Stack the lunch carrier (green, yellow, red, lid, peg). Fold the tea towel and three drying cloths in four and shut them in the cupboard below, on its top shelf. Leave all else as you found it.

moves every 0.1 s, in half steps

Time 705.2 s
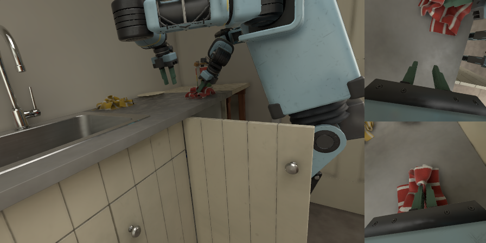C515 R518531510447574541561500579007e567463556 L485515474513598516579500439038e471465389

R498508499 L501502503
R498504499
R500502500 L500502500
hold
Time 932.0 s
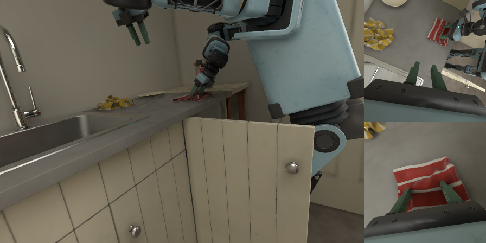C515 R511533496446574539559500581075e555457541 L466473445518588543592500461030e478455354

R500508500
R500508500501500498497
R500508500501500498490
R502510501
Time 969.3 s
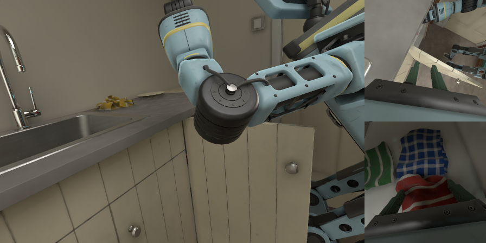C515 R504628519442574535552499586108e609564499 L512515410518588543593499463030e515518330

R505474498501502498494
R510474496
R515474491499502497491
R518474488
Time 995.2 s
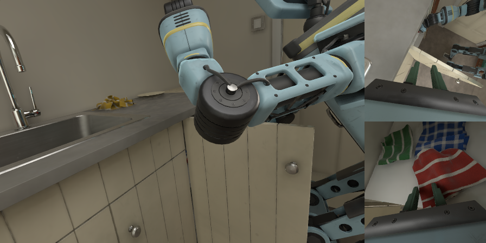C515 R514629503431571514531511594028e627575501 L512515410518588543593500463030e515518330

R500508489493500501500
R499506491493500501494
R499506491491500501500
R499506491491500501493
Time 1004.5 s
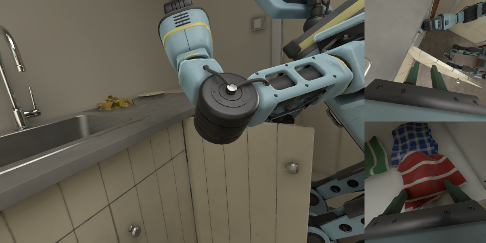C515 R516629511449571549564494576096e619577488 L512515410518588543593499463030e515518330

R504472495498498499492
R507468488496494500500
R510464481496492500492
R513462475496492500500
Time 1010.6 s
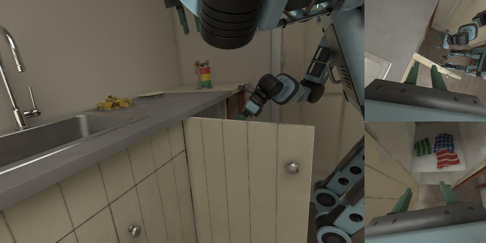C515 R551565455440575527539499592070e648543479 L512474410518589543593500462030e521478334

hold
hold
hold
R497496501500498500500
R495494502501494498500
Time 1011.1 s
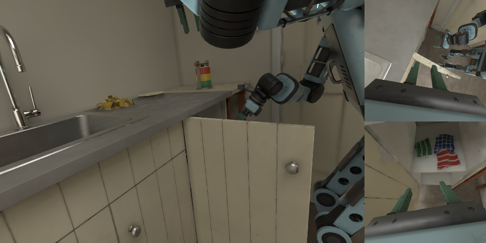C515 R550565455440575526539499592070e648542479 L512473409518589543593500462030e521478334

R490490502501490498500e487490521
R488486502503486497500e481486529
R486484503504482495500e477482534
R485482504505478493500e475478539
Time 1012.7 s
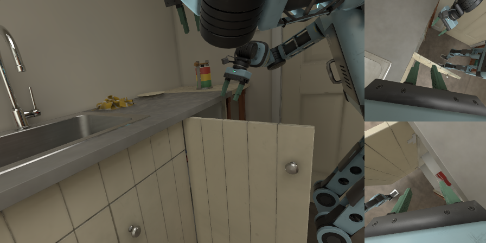C515 R548536467457590497450479584070e626501521 L512473409518589543593500462030e521478334

R533438529508468482500e497410542
R537436526505470483500e504412536
R539438525503472482500e510414533
R541436522501474483500e514416528
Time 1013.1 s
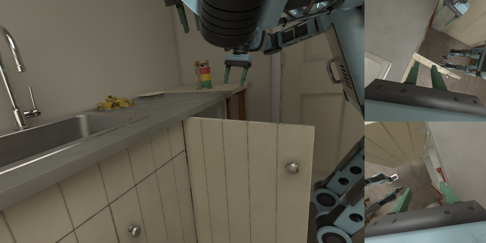C515 R557521473473596492427485567070e626481530 L512473409518589543593500462030e521478334

R540438517498476484500e518424525
R539440515497478488500e520430519
R538444512498482490500e522436516
R537446509498484490500e521442511
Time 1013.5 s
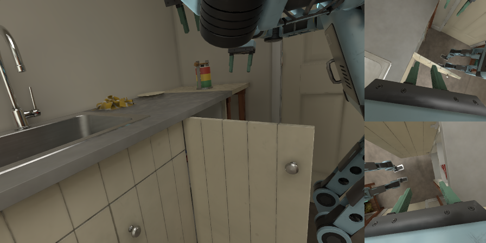C515 R566508476483598487417492555070e631466535 L512473409518589543593500462030e521478334

R534454506496486490500e520450509
R529458504495488491500e517456505
R525466502496490494500e517466505
R522470500497492497500e516474504
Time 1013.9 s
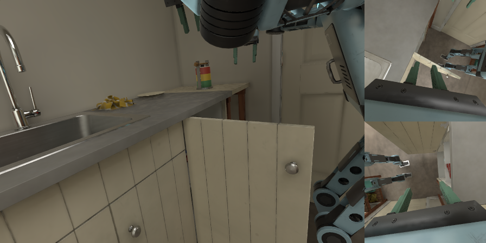C515 R571500477489598483412498548070e635456536 L512473409518589543593500462030e521478334

R515480500497494497500e512482503
R509488499e506488501
hold
hold
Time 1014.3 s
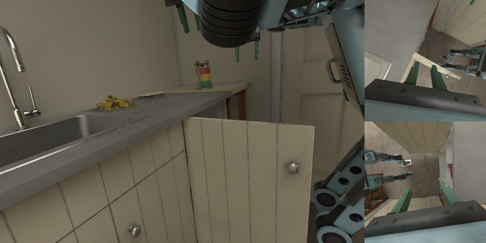C515 R574497477491598482411500545070e637453536 L512473409518589543593500462030e521478334

R500500500
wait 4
L500500504500498500500
L499504513499494497500
L497510523496488494500
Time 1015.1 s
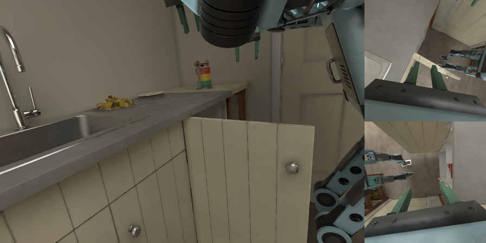C515 R574497477491598482411500545070e637453536 L512473411517589543593499464030e521478334

L495516533493482491500
L495522541491478490500e493494525
L495526552489472489500e493490527
L494530560488466488500e493490536
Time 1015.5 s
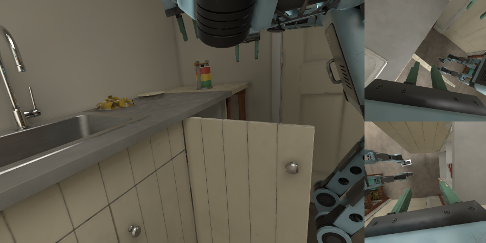C515 R574497477491598482411500545070e637454537 L511478419517590540598490481030e520477340

L494536565488460488500e495492543
L494544569485456489500e496490546
L493548573483454493500e496486550
L492550575483450495500e496482555
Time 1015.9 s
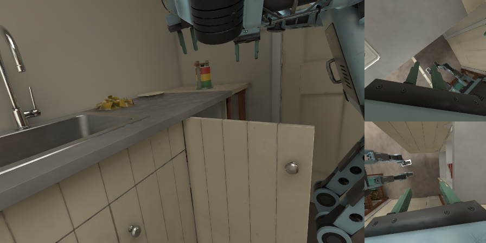C515 R574497477491598482411500545070e637453536 L509486432514593535598482510030e519474351

L491552572484446497500e498482556
L490554570486444503500e501478555
L487554566486444507500e504478556
L483554560489444511500e506476557
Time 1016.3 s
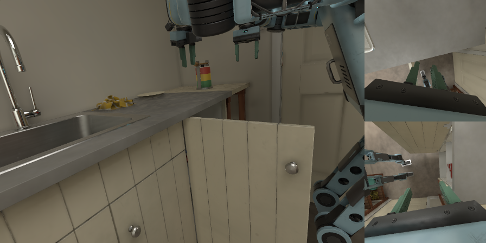C515 R574497477491598482411500545070e637453537 L507499450499597525583487554030e519470364

L479552554491444516500e509476556
L475544548494446519500e510474552
L471538542500450522500e512474549
L467532536503454523500e513476545
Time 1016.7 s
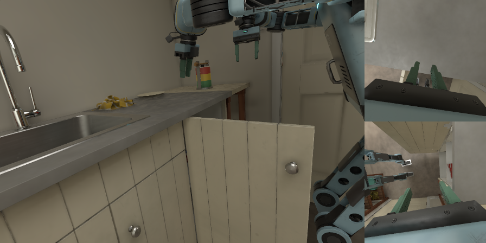C515 R574497477491598482411500545070e637454537 L501510461478596515555499583030e521464375

L465520531504458526500e515474541
L466516524507462525500e513478540
L466510523509468524500e512480533
L468504519508474521500e512482529
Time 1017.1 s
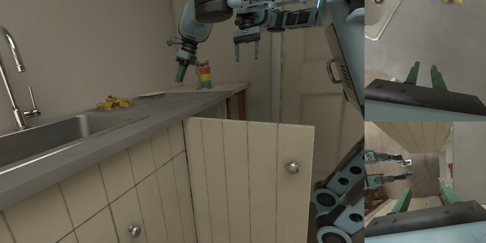C515 R574497477491598482411500545070e637453537 L494514467457590510529503596030e524459384

L472500514507478518500e511484524
L477496512508482517500e510488517
L483496508507488514500e508490512
L489498506505494509500e505494509
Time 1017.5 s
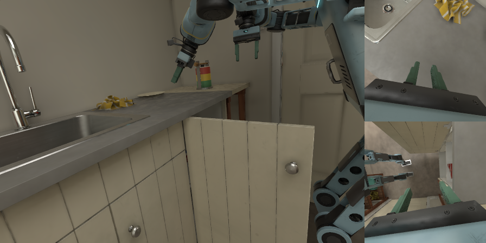C515 R574497477491598482411500545070e637453536 L489513469445583508515500599030e526457388

L495500502502496505500
hold
L500500500
hold
hold
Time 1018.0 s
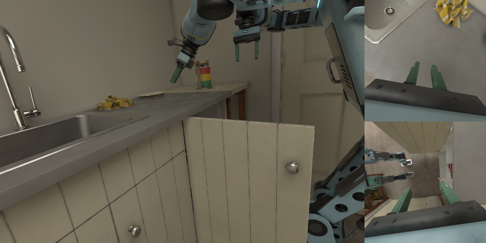C515 R574497477491598482411500545070e637453536 L488513470443582508513500599030e526456389

B503500500
B512499499
B525498499
B538498498
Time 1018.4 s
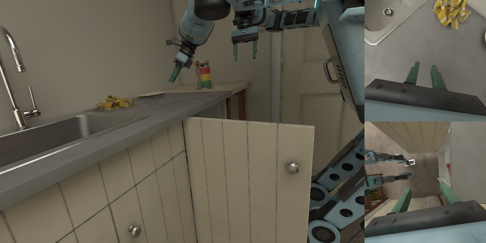C515 R571497479490598482411499546070e633453540 L485512472442581508514500599030e522456392

L493506506499500497500 B549497497
B557497497
B561496497
B561496497
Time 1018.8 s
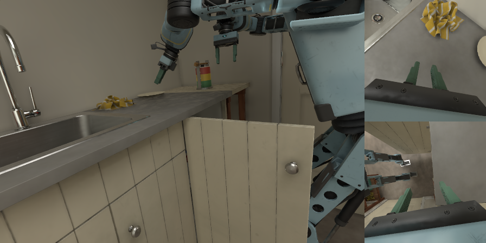C515 R554497492490598482411500546070e615453553 L468513486443582508514500599030e503456407

B557496497
B551497497
B542498497
B530498498
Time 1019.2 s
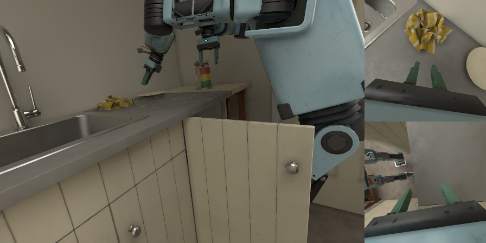C515 R533498509491598482412500547070e598453567 L447514503444582509515500599030e484456422

B517499499
hold
hold
hold
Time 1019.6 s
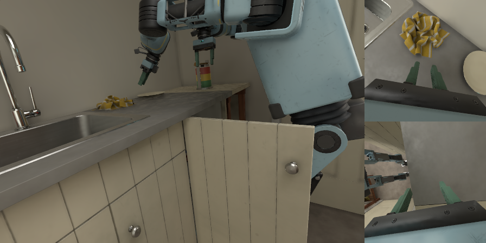C515 R530497511490598482412500547070e594453569 L444513506444582509516500599030e481456424

hold
hold
L497502501
hold
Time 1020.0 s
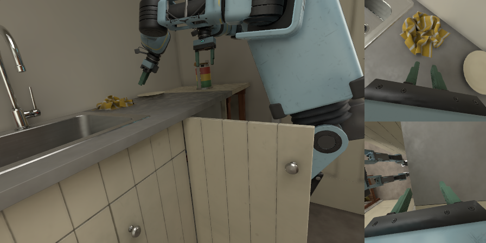C515 R530497511490598482412500547070e595453569 L444513506444582509516500599030e481456424

hold
hold
hold
L496504500
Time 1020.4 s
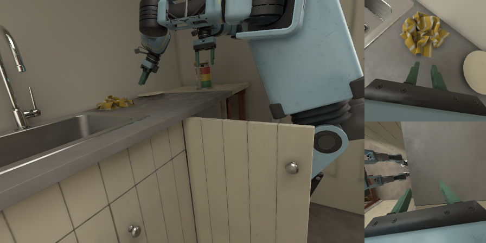C515 R530497511490598482412500547070e595453569 L444513506444582509516500599030e481456424

L490510502
L482520507
L471532512500498500500
L462540512
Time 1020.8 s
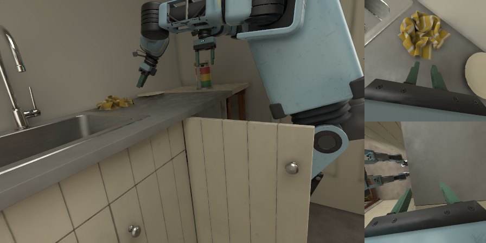C515 R530497511490598482412500547070e595453569 L440517507444582508515500599030e482460427

L458544512
L460544511
L463540510
L471532507499498502500
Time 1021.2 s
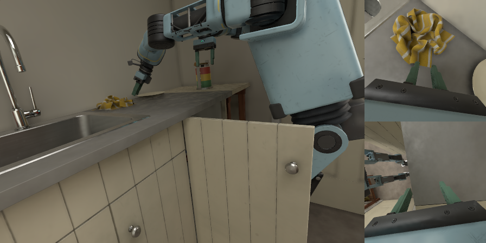C515 R530497511490598482412500547070e595453569 L431527509444582508515500599030e485467433

L478528506
L483524504
L487520501502500501500
L488520502
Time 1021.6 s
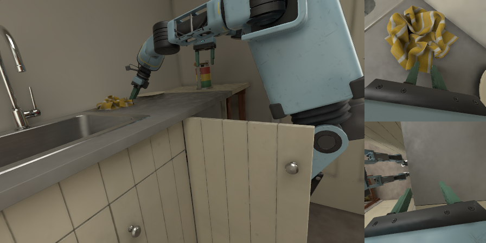C515 R530497511490598482412500547070e595453569 L427532510443582508514500599030e489472436

L488518502
L492512503
hold
hold
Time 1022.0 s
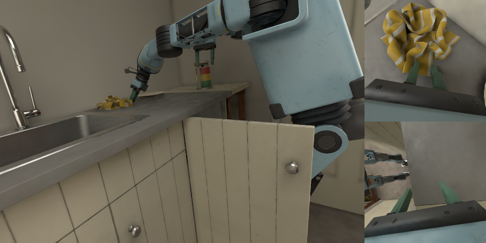C515 R530497511490598482412500547070e595453569 L426535511443582508514500599030e491474438

L498500499
hold
hold
hold
L500502500
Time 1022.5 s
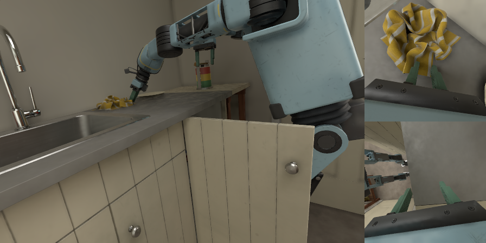C515 R530497511490598482412500547070e595453569 L425535511443582508514500599030e491474439

L501506498
L501508498
hold
L500504500
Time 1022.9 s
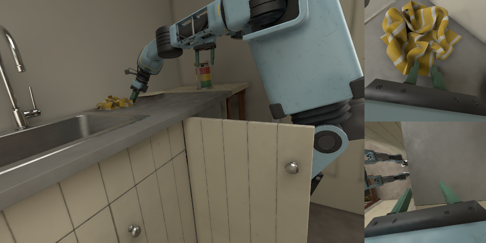C515 R530497511490598482412500547070e595453569 L425536510443582508514500599030e490475438

L500504500
L500504500
hold
L500504500
L500506500
hold
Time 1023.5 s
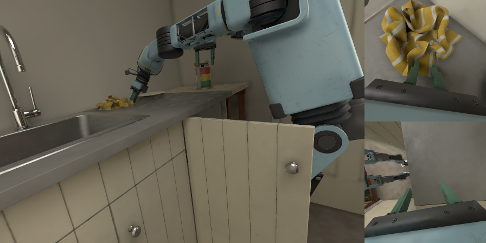C515 R530497511490598482412500547070e595453569 L425537510443582508514500599030e491475439

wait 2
L500506500
L500506500501500498490
L500508500501500498490
L500506500500500500494
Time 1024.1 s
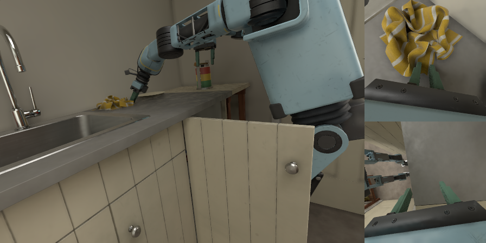C515 R530497511490598482412500547070e595453569 L425537510443582508514500599021e491475439

L500506500500500500504
L500508500499500497495
hold
L500506500
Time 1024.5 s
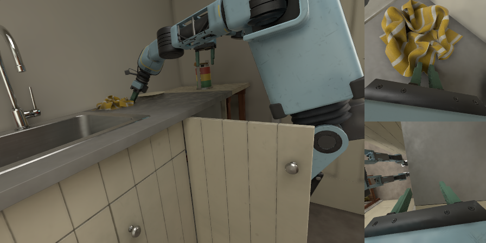C515 R530497511490598482412500547070e595453569 L425537510443582508514500599017e491475439

hold
L500506500500500500493
hold
hold
hold
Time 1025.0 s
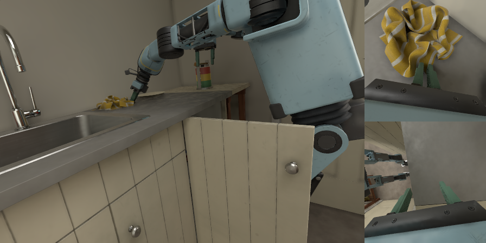C515 R530497511490598482412500547070e595453569 L425537510443582508514500599010e491475439

L501508498501500498497
L501508498501500498497
L500506500500500500503
hold
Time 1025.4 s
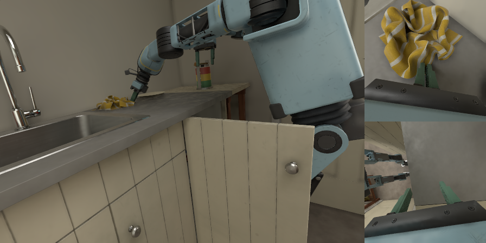C515 R530497511490598482412500547070e595453569 L425537510443581508514500599006e491475439

L500508500499500497495
hold
hold
L501506498500500500500
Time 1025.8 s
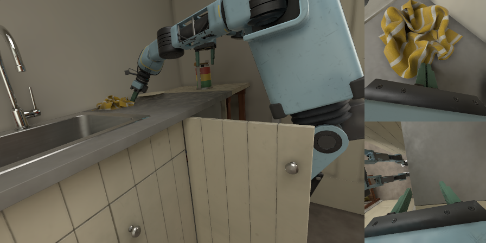C515 R530497511490598482412500547070e595453569 L425537510443582508514500599002e491475439

L501508498
hold
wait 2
L500504500
L501506498
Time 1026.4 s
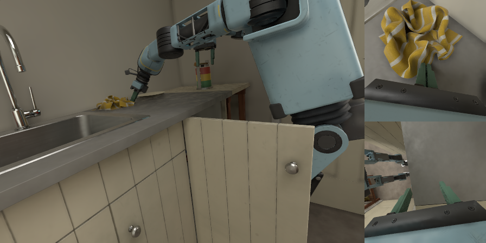C515 R530497511490598482412500547070e595453569 L425537510443582508514500599002e491475439

hold
hold
L501504498499500497500
L503500499
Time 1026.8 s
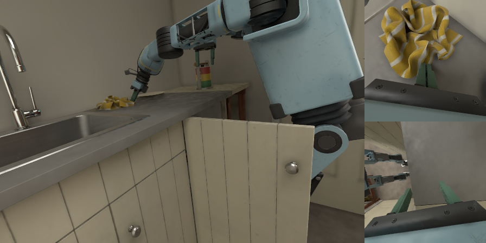C515 R530497511490598482412500547070e595453569 L426537510443582508514500599002e491475439

L505496498
L507490499
L509486499
L511486500
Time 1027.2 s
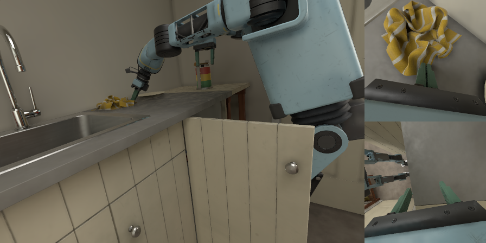C515 R530497511490598482412500547070e595453569 L427535510444582508514500599002e489474437

L510486498
L508488497
L506492501
hold
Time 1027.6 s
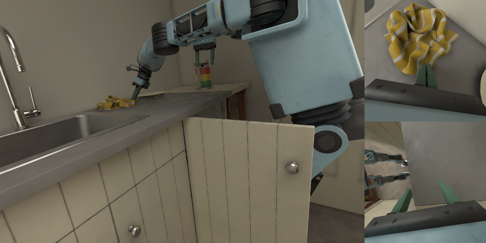C515 R530497511490598482412500547070e595453569 L429532510444582508514500599002e488472435

hold
L500500500
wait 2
L505500498
L510502498500504500500
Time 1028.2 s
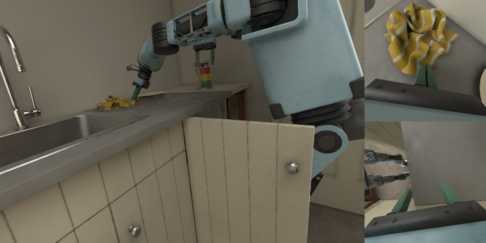C515 R530497511490598482412500547070e595453569 L429532510444582508514500599002e487472435

L521502496501508498500
L533502494501512498500
L542502494499514497500
L547504492499516497500
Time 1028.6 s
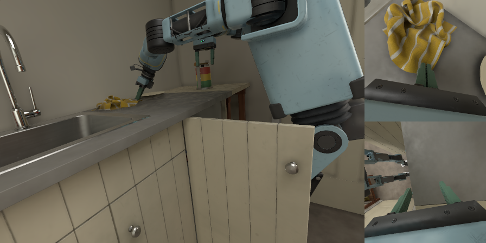C515 R530497511490598482412500547070e595453569 L436533509445583512522500598002e483470428

L549504493499516497500e483486469
L549504493499516497500
L549502493499516497500
L549504493499516497500
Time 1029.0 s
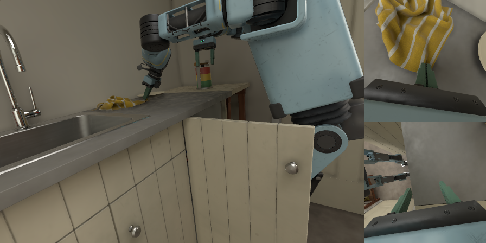C515 R530497511490598482412500547070e595453569 L447533507448584519534500594002e480468422

L549502493499518497500
L549502488499520497500
L548502484498522499500
L550502480498524499500e487490469
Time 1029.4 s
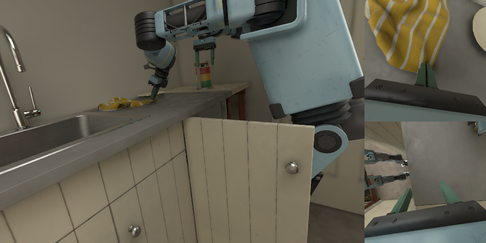C515 R530497511490598482412500547070e595453569 L458533505452584526548500588002e477468416

L551502476499526497500e486488466
L551502476499526497500e487490464
L550502474499526497500
L550500474499528497500
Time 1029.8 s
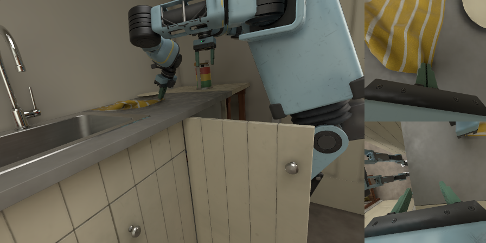C515 R530497511490598482412500547070e595453569 L469534499459585534564500577002e474466408

L549502473499528497500
L547502472496528498500
L544502469496528498500e493492465
L536502467499526497500e494490463
